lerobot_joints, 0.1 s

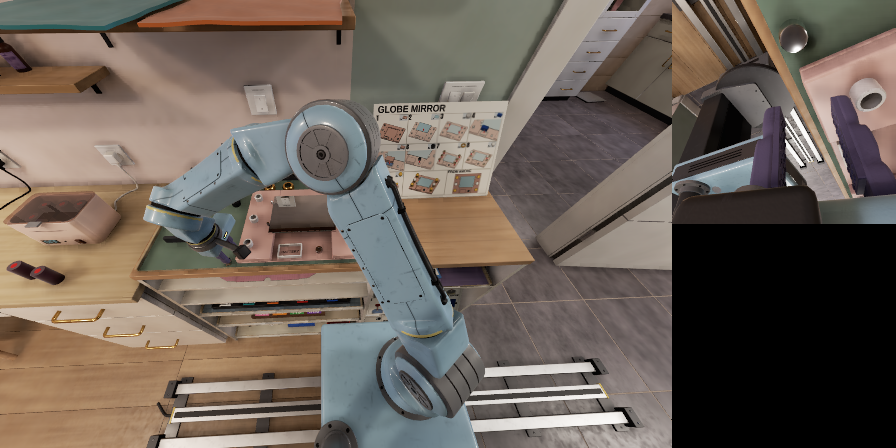R joints -35 36 40 97 -50 71 -12, 314 446 79, 5 -6 -100, 98 -19 6, 31. Torso joints 436. Base. Camera 15 182 577, 62 -3 -79, -4 -100 0
{"j1.pos": -35.1, "j2.pos": 35.9, "j3.pos": 39.9, "j4.pos": 97.2, "j5.pos": -49.9, "j6.pos": 70.6, "j7.pos": -11.7, "grip.pos": 43, "t1.pos": 436.5, "forward.pos": 0.0, "left.pos": 0.0, "turn_left.pos": 0.0}

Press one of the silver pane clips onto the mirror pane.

{"j1.pos": -33.9, "j2.pos": 39.2, "j3.pos": 41.3, "j4.pos": 95.4, "j5.pos": -48.0, "j6.pos": 66.7, "j7.pos": -12.5, "grip.pos": 43, "t1.pos": 436.5, "forward.pos": 0.0, "left.pos": 0.1, "turn_left.pos": 0.0}
